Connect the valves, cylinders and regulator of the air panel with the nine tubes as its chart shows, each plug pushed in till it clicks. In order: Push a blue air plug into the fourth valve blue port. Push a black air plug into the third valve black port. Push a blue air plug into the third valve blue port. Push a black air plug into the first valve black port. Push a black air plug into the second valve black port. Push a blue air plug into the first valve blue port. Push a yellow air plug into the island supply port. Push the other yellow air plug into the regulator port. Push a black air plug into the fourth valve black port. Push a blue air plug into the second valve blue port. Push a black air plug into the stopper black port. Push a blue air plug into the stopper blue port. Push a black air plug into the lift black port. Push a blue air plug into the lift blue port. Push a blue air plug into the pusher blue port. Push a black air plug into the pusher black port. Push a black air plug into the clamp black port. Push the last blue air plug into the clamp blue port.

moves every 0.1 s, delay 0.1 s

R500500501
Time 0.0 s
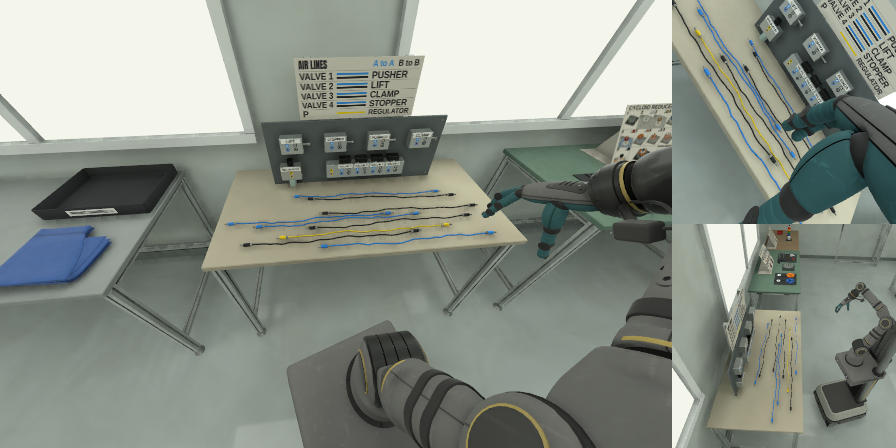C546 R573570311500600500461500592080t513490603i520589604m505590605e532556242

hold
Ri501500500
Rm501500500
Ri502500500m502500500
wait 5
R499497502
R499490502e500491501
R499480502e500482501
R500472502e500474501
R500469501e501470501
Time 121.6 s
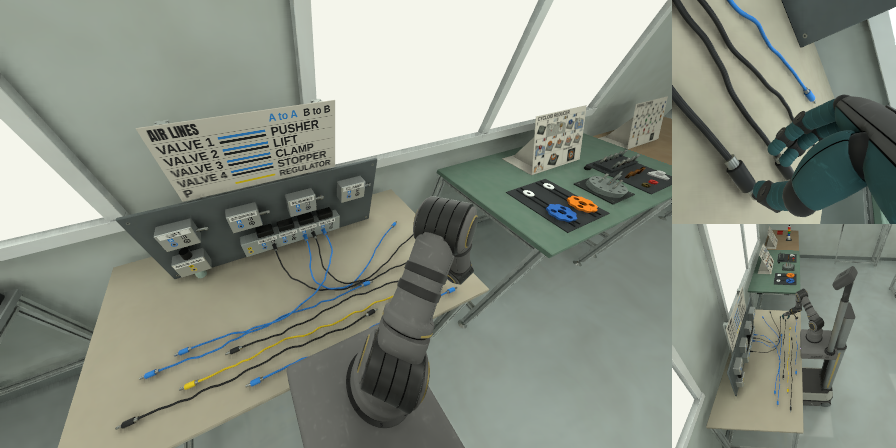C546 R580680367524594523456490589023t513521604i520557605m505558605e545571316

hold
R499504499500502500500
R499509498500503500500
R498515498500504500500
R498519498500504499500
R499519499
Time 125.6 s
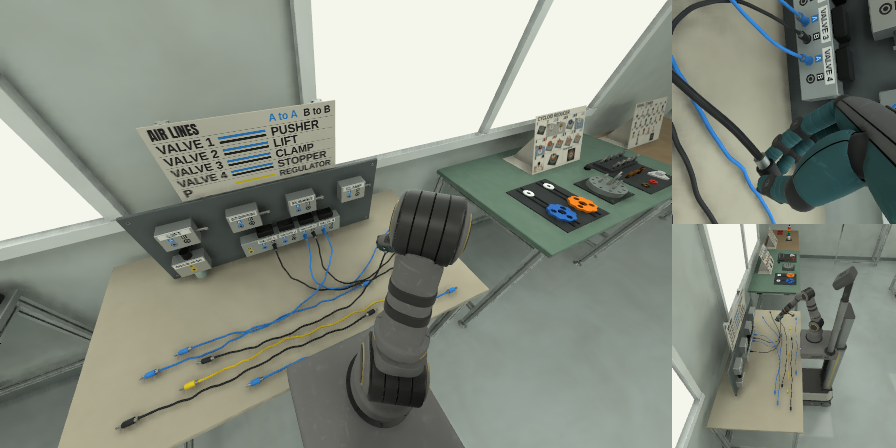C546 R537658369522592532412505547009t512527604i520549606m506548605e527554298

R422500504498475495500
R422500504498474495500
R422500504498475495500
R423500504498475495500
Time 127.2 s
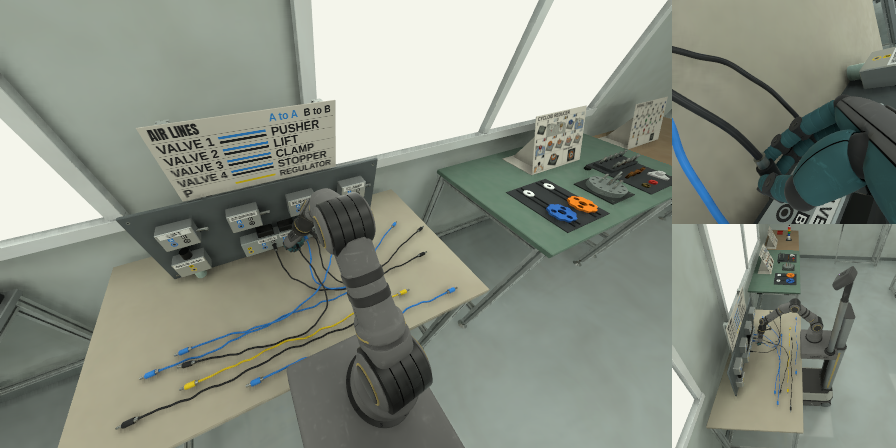C546 R462667379509591540411525463008t512527604i520549606m506549605e501569314

hold
Rt503517494i498491496m499492496
R500500501t503514495i498492497m499493497
hold
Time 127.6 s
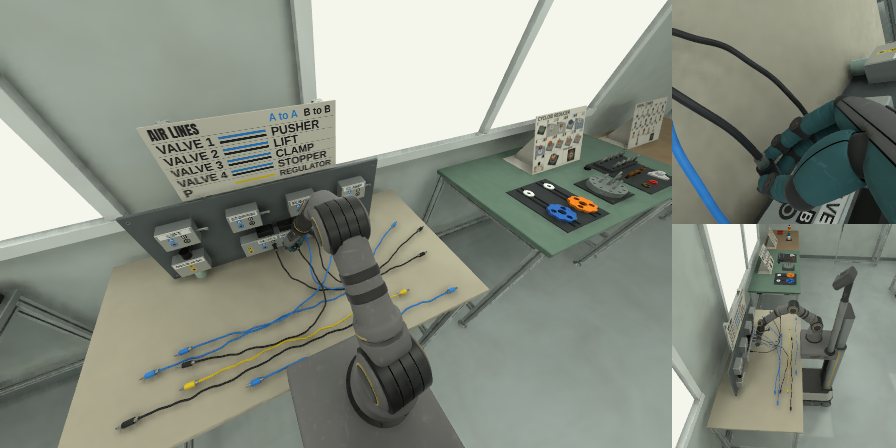C546 R461668381508591540411524463009t513527604i520549606m505549605e500571316

hold
hold
R500501502
R499502504
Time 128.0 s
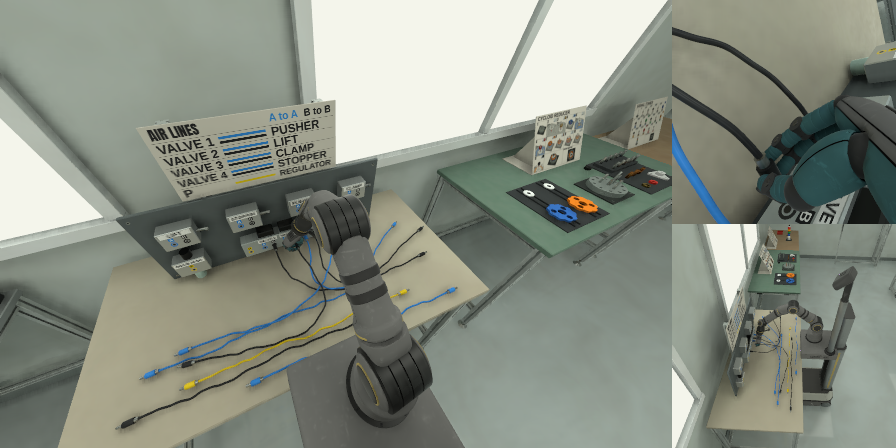C546 R461668381508591540411524463009t513527604i520549606m505548605e500571316

R498504507
R497505509501500500500
R497505509
R497503509
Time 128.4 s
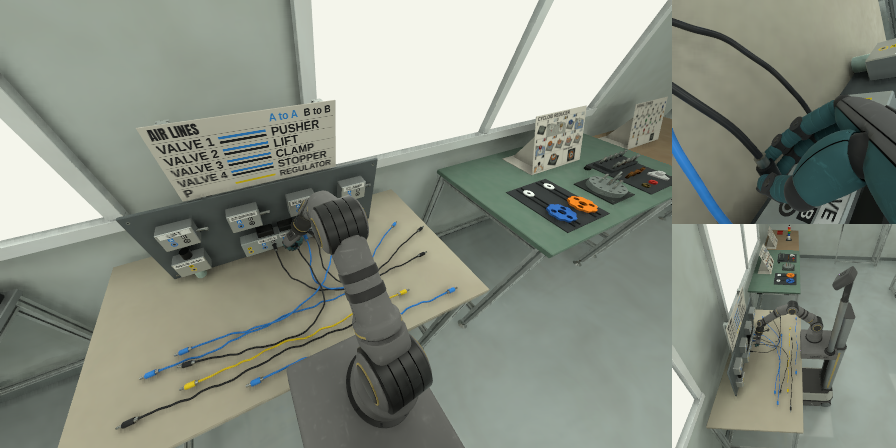C546 R460670383508591540411525463009t513527604i520549606m505548605e500573317

R497501509
R497500509
R497499507
R498500506
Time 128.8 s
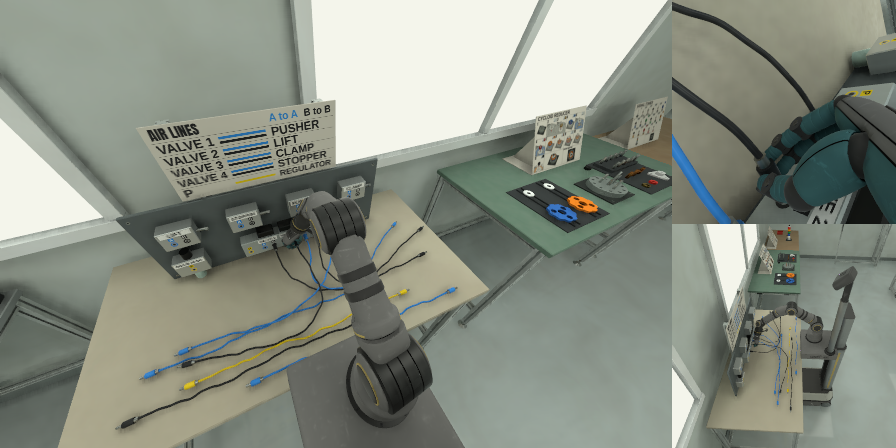C546 R459670386508591541411525463009t513527604i520549606m505548605e499575319

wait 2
Rt501516495
Rt501518494i498490496
Rt502519493i498489496m499492496
Rt502520492m499491496
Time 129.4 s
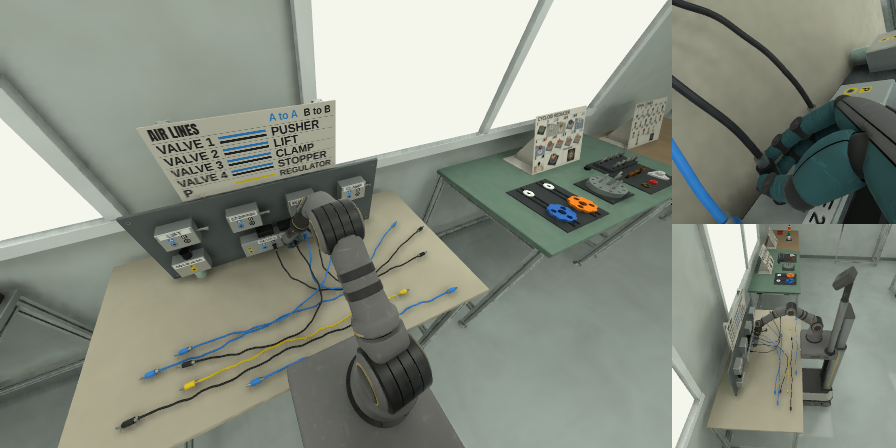C546 R459670386508591541411525463009t513527604i520549606m505548605e499576319

R500499502t502523490i497487495m499489495
R499499505t503528487i497484493m500487494
R499499508500499500500t503529486m500487493
R498500511500498500500m499486493
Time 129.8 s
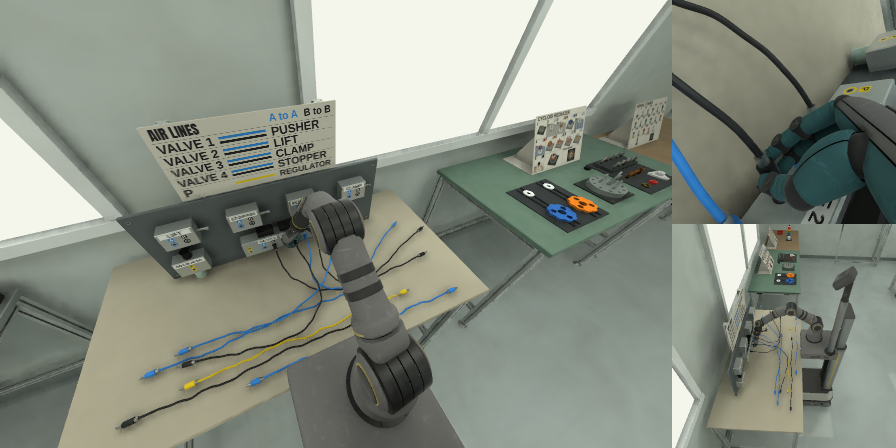C546 R459670387508591541411525463008t513528604i522549606m507548605e498576320

R498501512500497500500
R497501513500496500500
R497500514
R498501513
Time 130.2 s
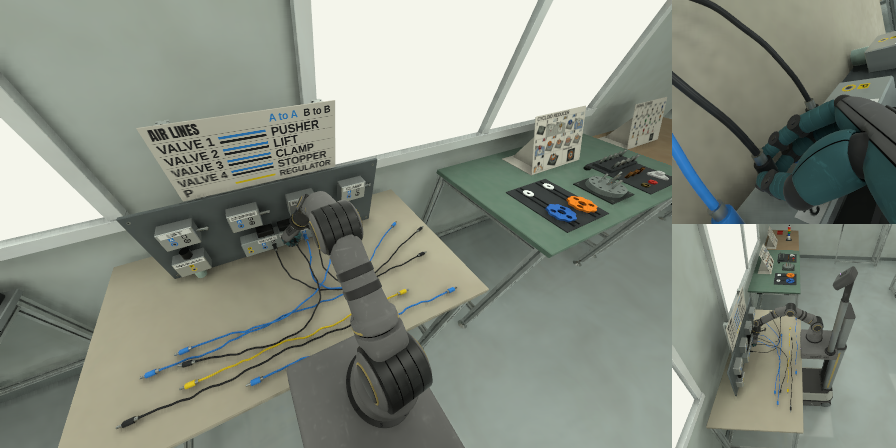C546 R458670390507591540412525460007t515528604i523549606m507548605e498579322

hold
R500500504501501501500
R500501500501503501500i493483492
R500501499t501528487i493484493m498485492
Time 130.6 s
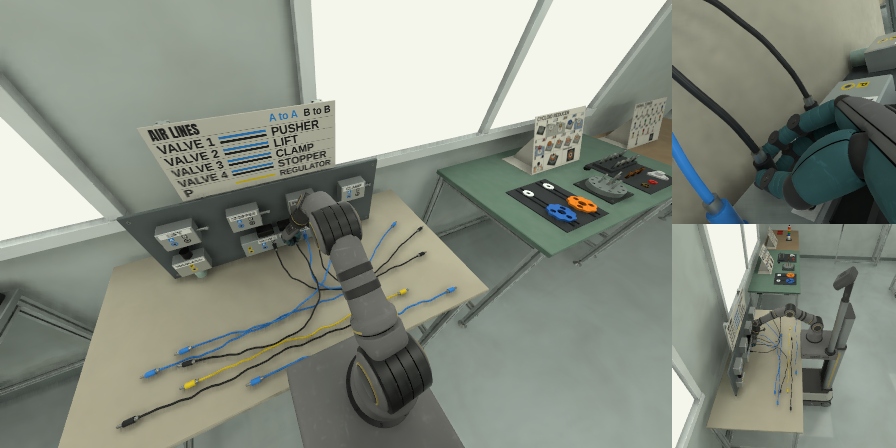C546 R458670390507591540412524460007t516529604i523550606m506548605e498579322

R500501500501503500500
hold
hold
hold
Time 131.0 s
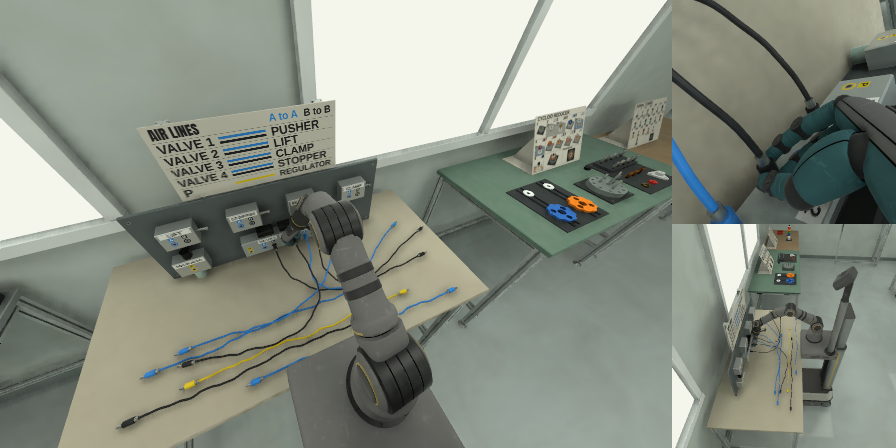C546 R458670389508591541411525461008t513528604i519550606m501548605e498578321

hold
Rt501515495i499491497m503492496
Rt500499500i500499500m500499500
Ri500501500m499501500
R500500503500500500500t499499500i499502500m499502500
R500499503t500499499i499502499m499503500
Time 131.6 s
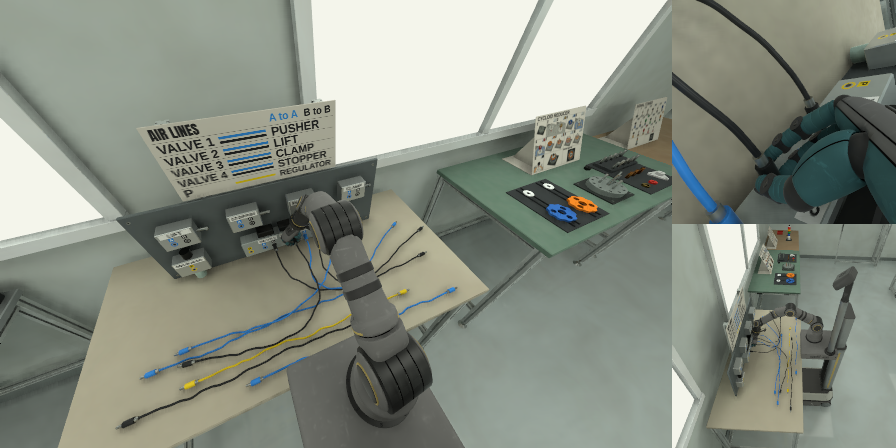C546 R458670389508591541411525462011t514526604i520551606m501548605e498578321

R500499503t500498500i500503500m499504501
Rt499495500i500506500m500510501
Rm502512501
Rt499497500m504513501
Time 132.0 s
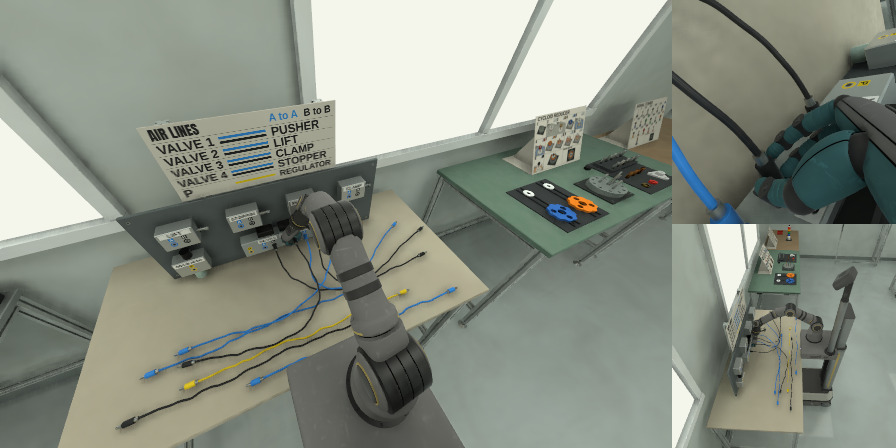C546 R458670389508591541411525461020t513522604i519556606m502553604e498578321

Rt500499500m504510501
R500499499m503506501
R500495497i501500499m501499500
R501489492m500496500
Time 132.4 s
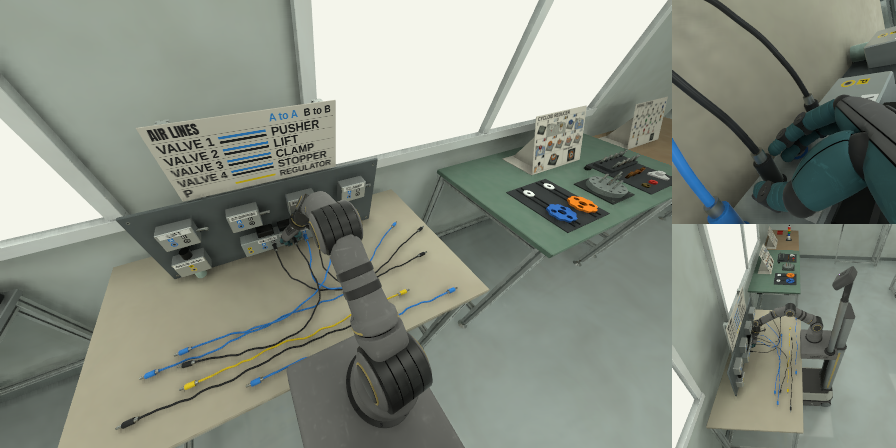C546 R458670389508591541411525462026t513521604i519558606m506562605e498578321

R503482484m499495500
R505475476499499500500
R506471469499496501500e507470475
R503471467497490501500
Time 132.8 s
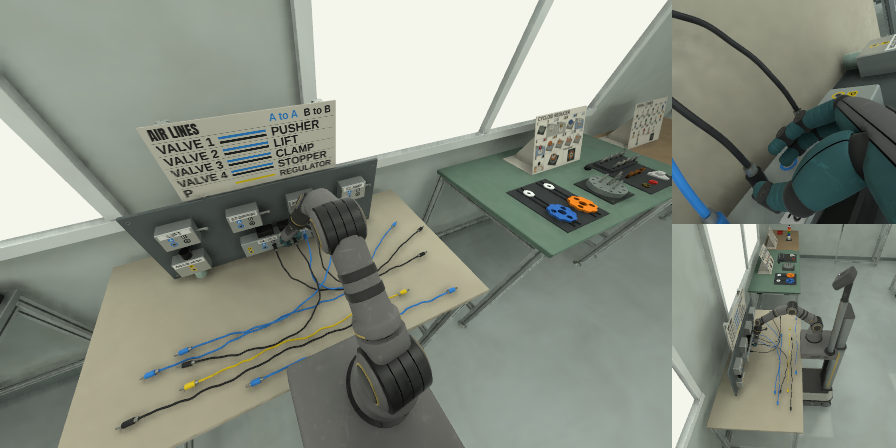C546 R459663383507591541411524461024t513521604i520558605m505558605e500571316

R496475467496484501500
R488481467494479501500
R481487465494475502500
R477492463493473502500
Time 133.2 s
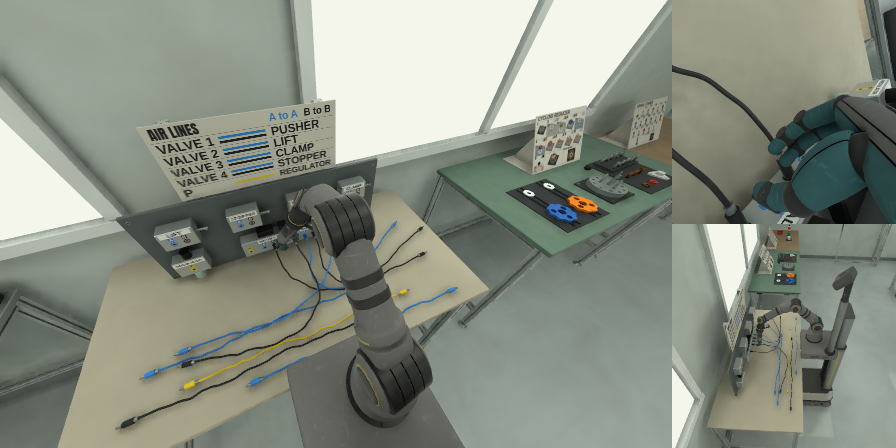C546 R456657373499593537420521444024t513521604i520558605m505557605e501566311

R475494461493473502500
R474496461493473502500
R473496461493473502500
R473497461493473502500
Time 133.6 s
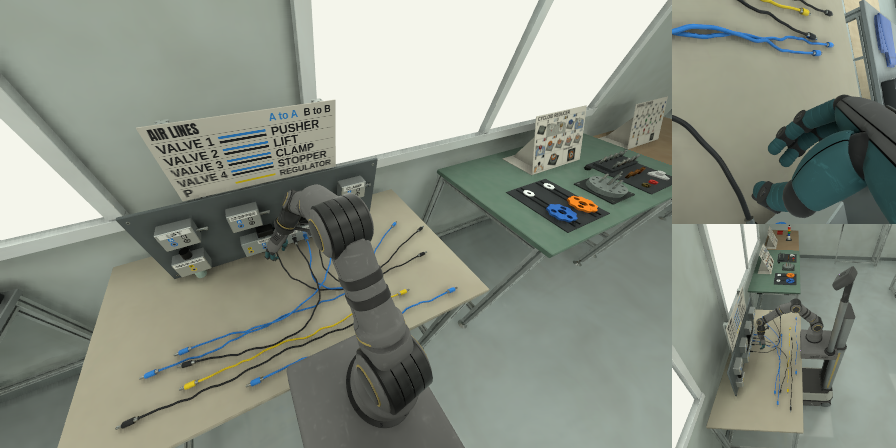C546 R448655361487595529439515422024t513521604i520558605m505557605e499566311

R474497461493473502500
R474497461493473502500
R474497461493472502500
R473498461493472502500
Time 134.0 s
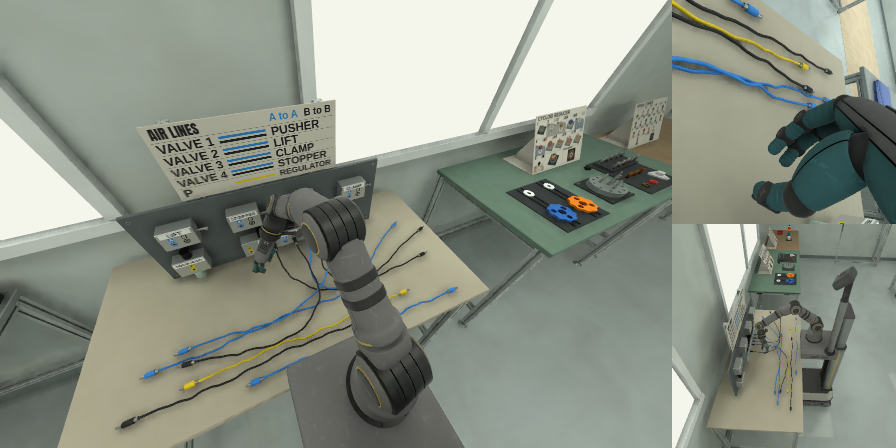C546 R439655349479596517463508407024t513521604i520558605m505557605e496568311

R473499461493473502500
R473499461493473502500
R473499462493473503500e478516499
R472500462493473503500
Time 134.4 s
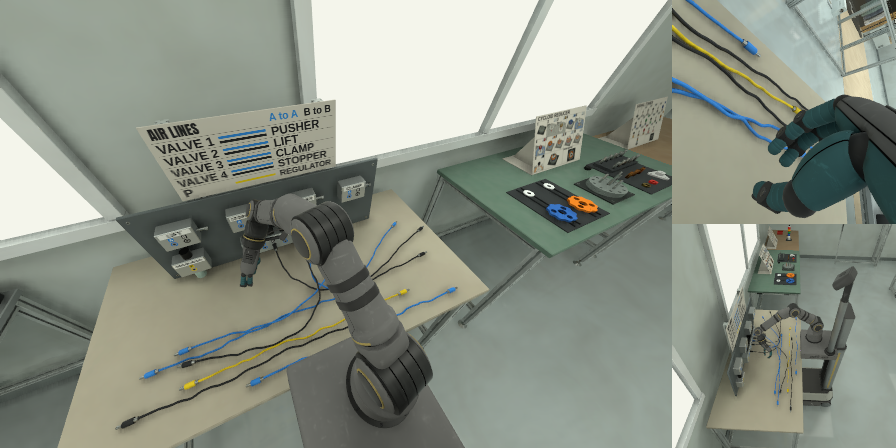C546 R429654335473596501495500400024t513521604i520558605m505557605e491573312

R472500462494473503500
R472500462494473502500
R473500462494473502500
R476500466494476502500
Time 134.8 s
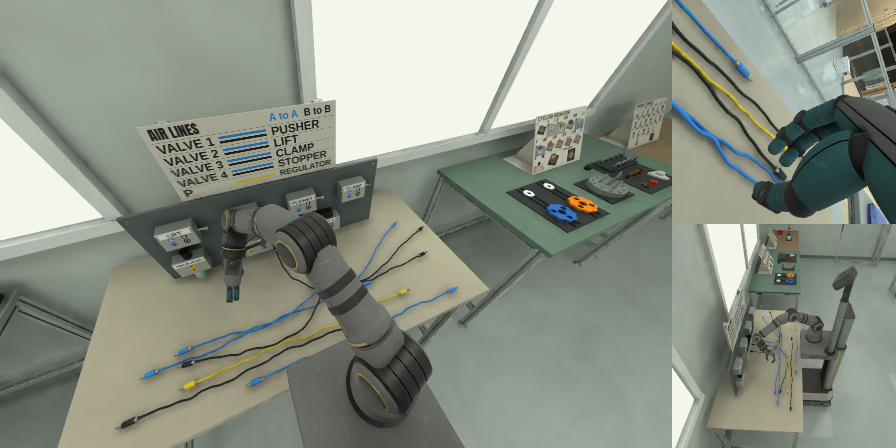C546 R421654323473595487523494403024t513521604i520558605m505557605e483579311

R481500472495481502500
R487499481496487501500
hold
hold
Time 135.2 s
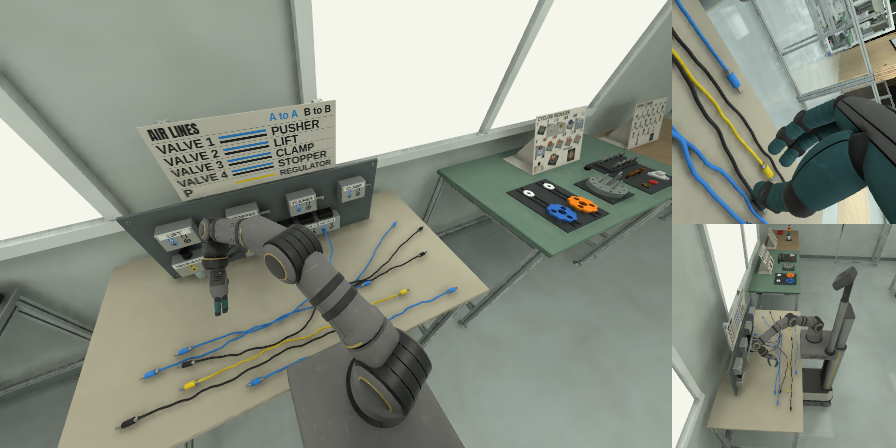C546 R417654317474594480536490407024t513521604i520558605m505557605e478585310

R500500499
hold
hold
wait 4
B499503500
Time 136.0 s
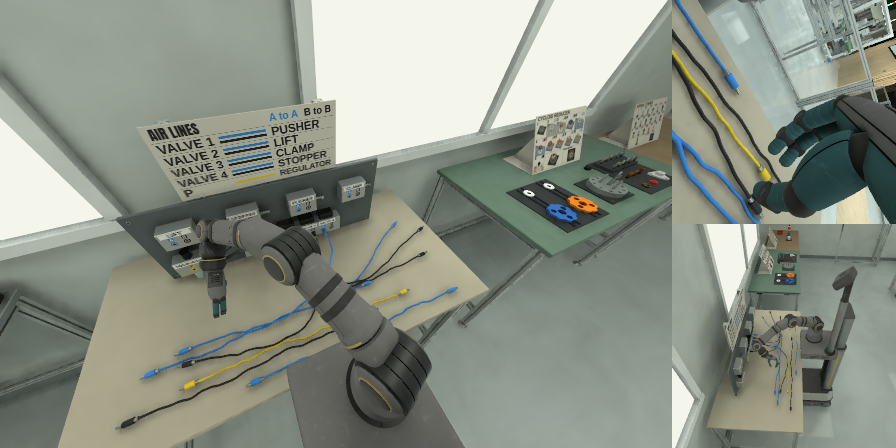C546 R416655316474594479537490408024t513521604i520558605m505557605e478585310

B498512500
R501499500 B496526500
B493540500
B491551500
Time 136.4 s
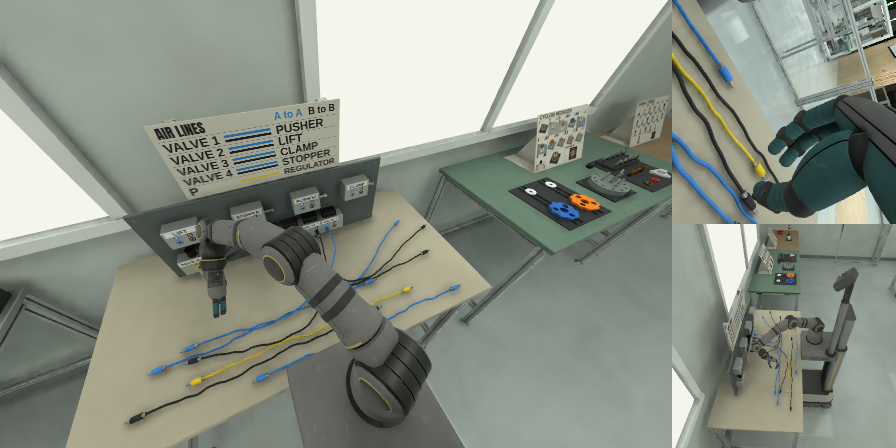C547 R416654316474594479537490408024t513521604i520558605m505557605e477585309

B489559500
B488564501
B488566501
B489564500
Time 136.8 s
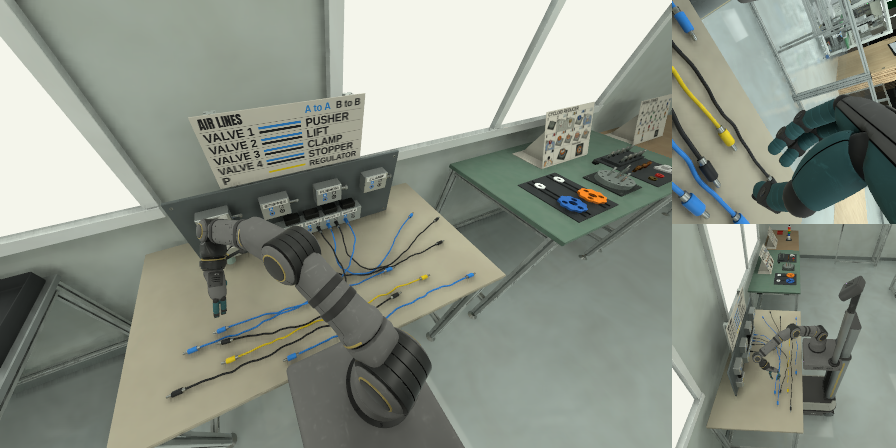C546 R417654317474594479537490408024t513521604i520558605m505557605e481585312

B490558500
B491549500
B493537500
B496524500
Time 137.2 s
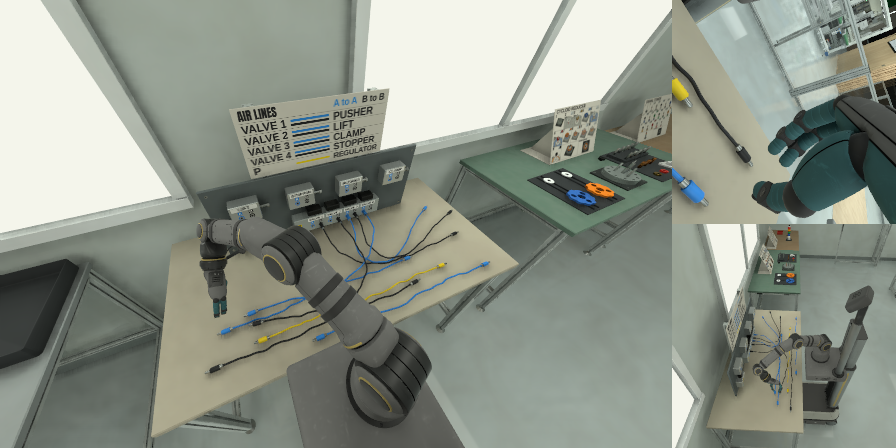C546 R417654317474594480537490408024t513521604i520558605m505557605e479585311

hold
hold
hold
hold
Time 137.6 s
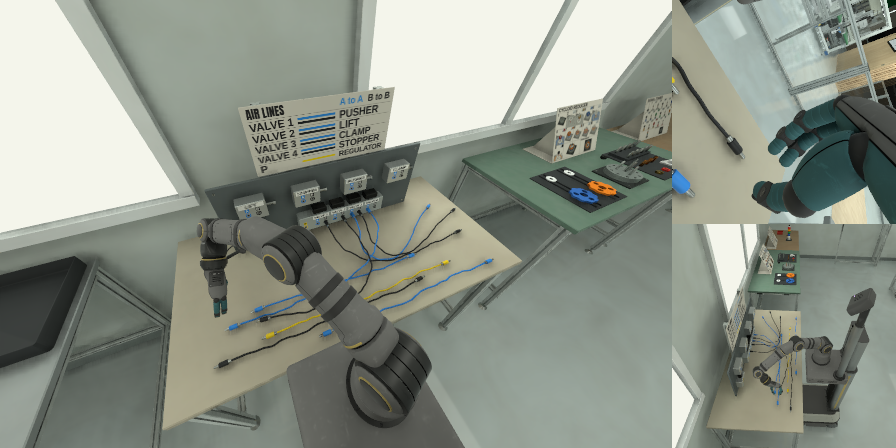C546 R417654317474594479537490408024t513521604i520558605m505557605e478585310

hold
hold
hold
R501506500
R501515499
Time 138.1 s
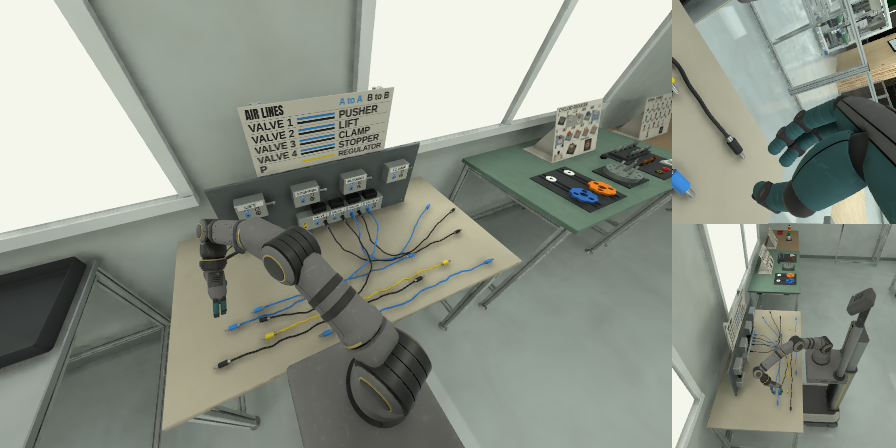C546 R416655317474594479537490408024t513521604i520558605m505557605e478585310

R501532497
R501547496
R501556495
R502556496
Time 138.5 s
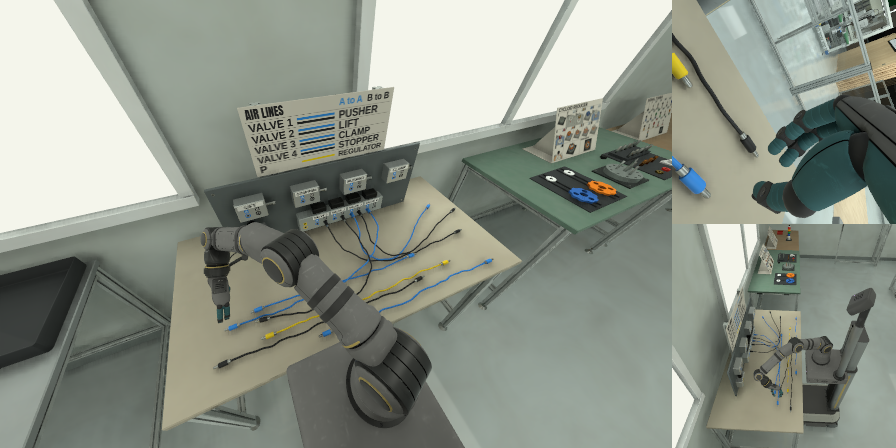C546 R416666315474594479537490408024t513521604i520558605m505557605e476590311

R502545498
R502532499
R501519500
hold
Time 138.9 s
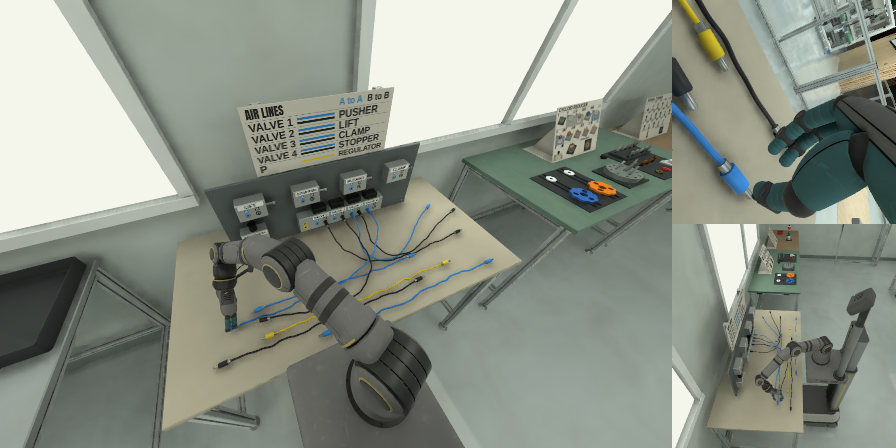C546 R417679315474594479537490408024t513521604i520558605m505557605e474597313

hold
hold
hold
R501503501500498501500
R501508501501497501500
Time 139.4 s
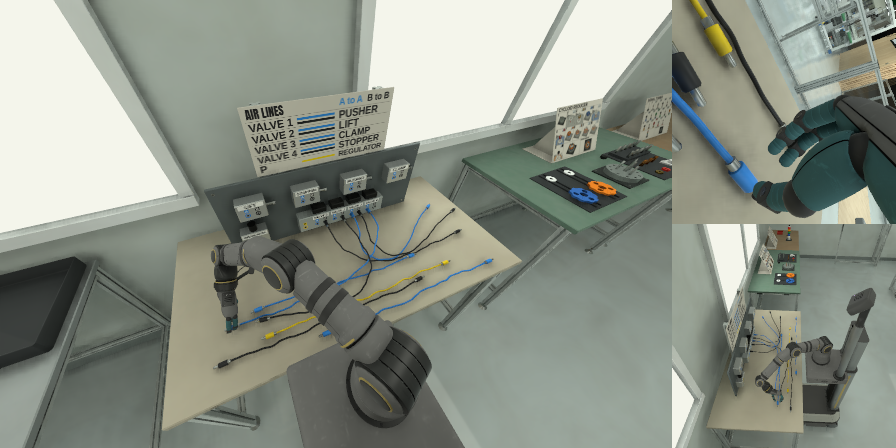C546 R417680315474594479537490408024t513521604i520558605m505557605e474598313

R501515501501496501500
R501519501501497500500
R501518501
R501514501500499500500
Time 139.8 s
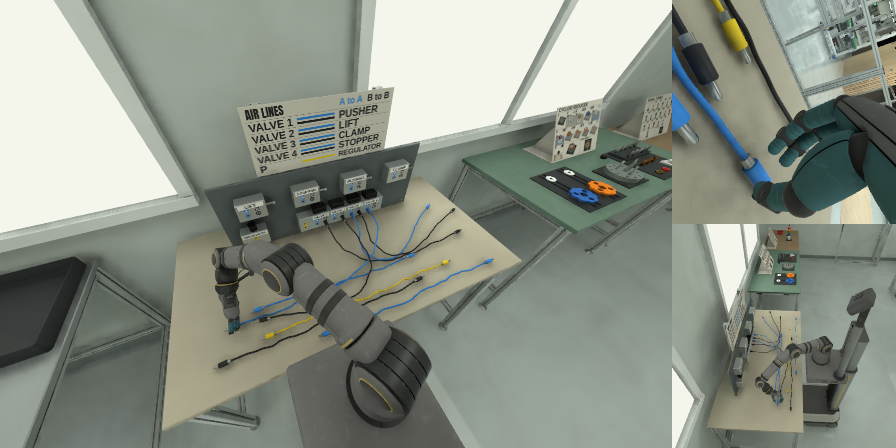C546 R417685315474594479541491409024t513521604i520558605m505557605e473602313

R501509501
hold
R501501500
hold
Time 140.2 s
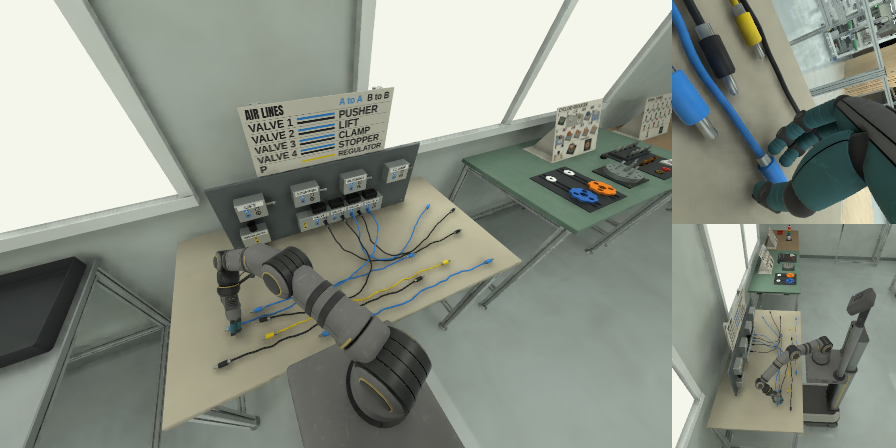C546 R417687315474594479541491409024t513521604i520558605m505557605e473604313

hold
Rt500501500
Rt500502500i500499500m500497500
Rt500504500i500497500m500495500
Rt500504500m500495500
Rt500504500i500497500m500495500
Rt500504500i500497500m500495500
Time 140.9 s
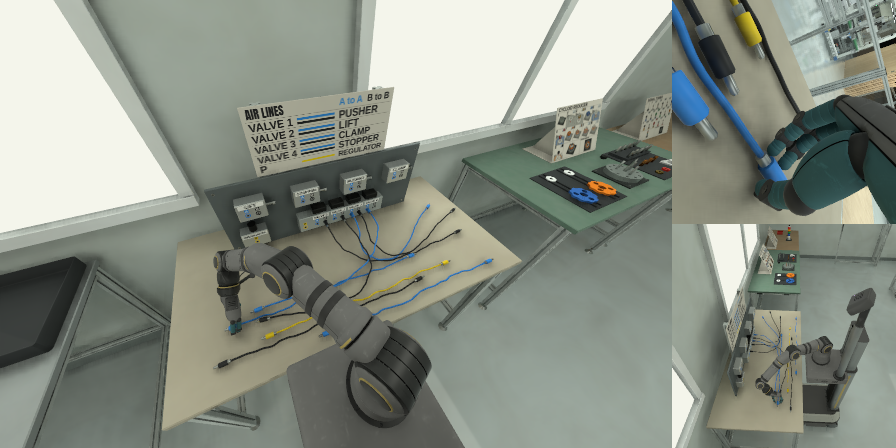C546 R417687315474594479541491409017t512524604i520555605m505553605e473604313

Rt500504500i500497500m500495500
Rt500502500i500497500m500500499
Rt500499500i500496500m500500499
hold
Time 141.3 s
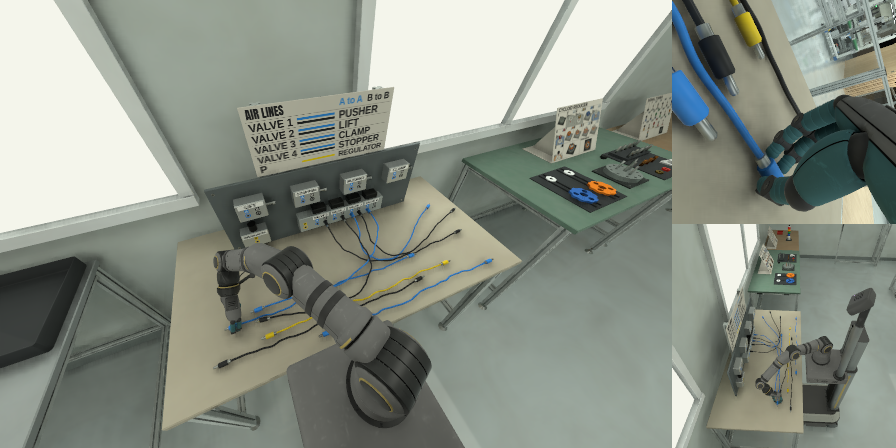C546 R417687315474594479541491409012t512526605i520552605m505550605e473604313

Rt501502500i500501500
Rt501510497i499499499m500496498
Rt502518494i498495498m500493497
Rt502520492i498491497m500491496
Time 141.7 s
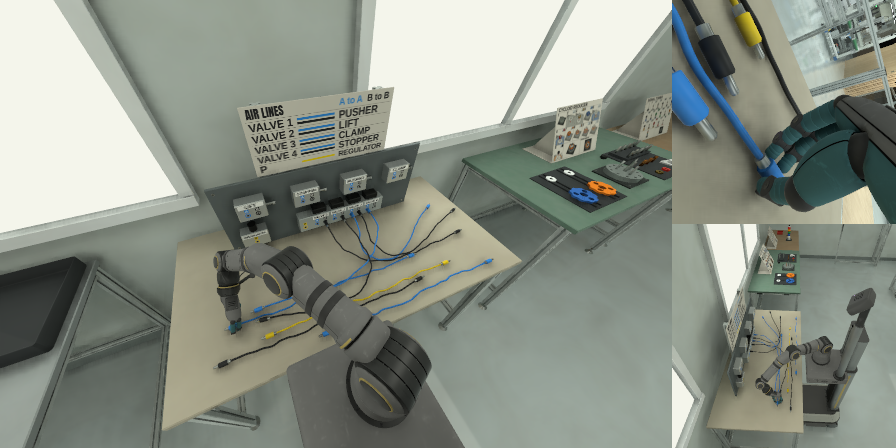C546 R417687315474594479541491409010t513528604i520551605m505550605e473604313

R501495500t502518493m499491496
R501489501t502517494
R501476501501501500500m499491496
R502464502501504499500
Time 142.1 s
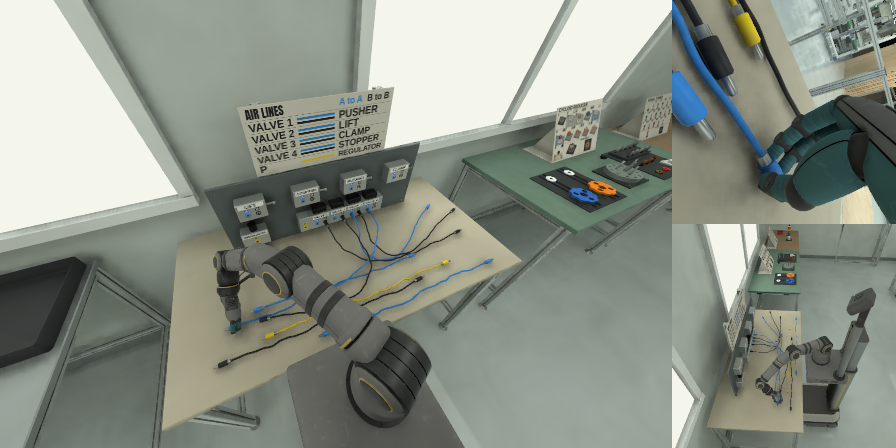C546 R417685315474594479541491409009t513529604i520551605m505550604e473602313

R505451504503509499500e511453494
R508443506505514498500
R511440510508519498500
R516443515509522497500
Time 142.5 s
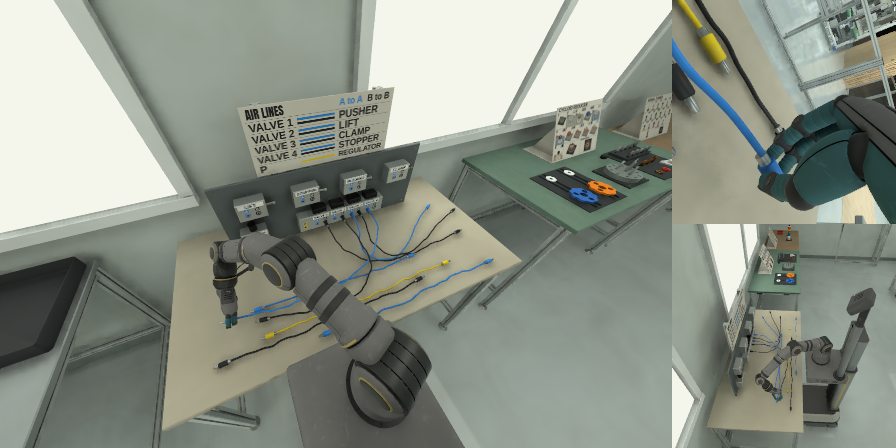C546 R418672316474595485532494406009t513529604i520551605m505550604e478587311

R524455524509524496500
R532469534509525496500
R539483542509525496500
R543492548509525497500
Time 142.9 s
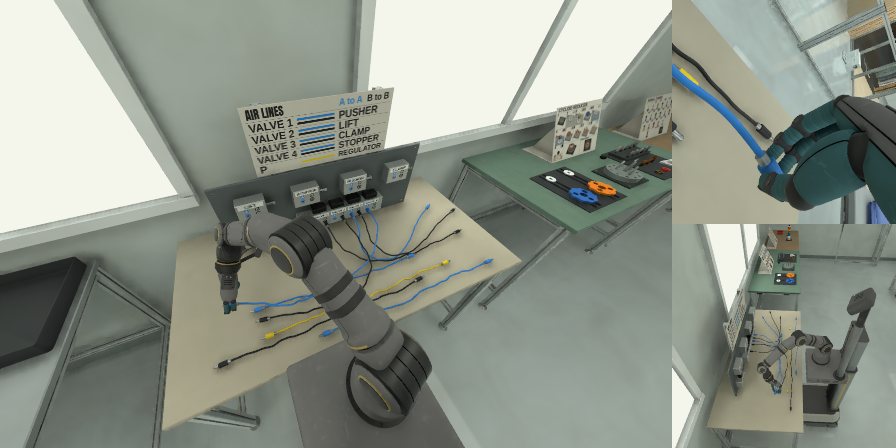C546 R425659324475597501508503400009t513529604i520551605m505549604e487573308

R545497551509524496500
R546499552510524496500
R546500552510524496500
R546500552510525496500
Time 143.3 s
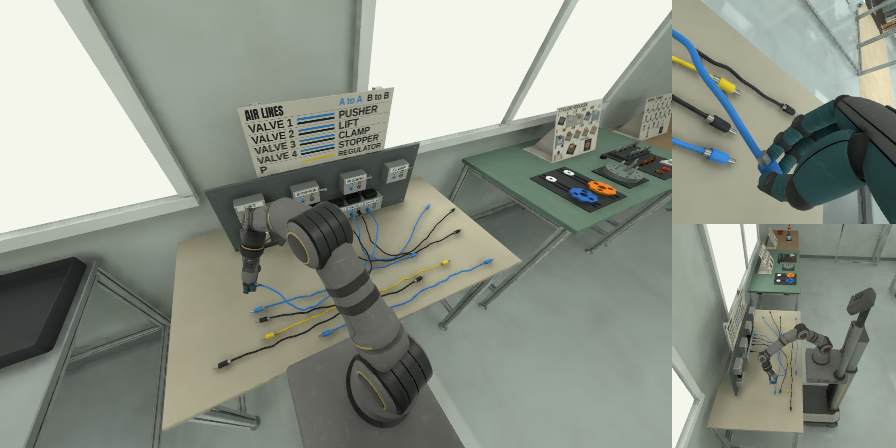C546 R438657340481597516482513402009t513529604i520551605m505549604e494567308

R546500552510525496500t501517494e515492499
R546500552510525496500e513494500
R546499552510525497500e512496501
R546499552510525497500
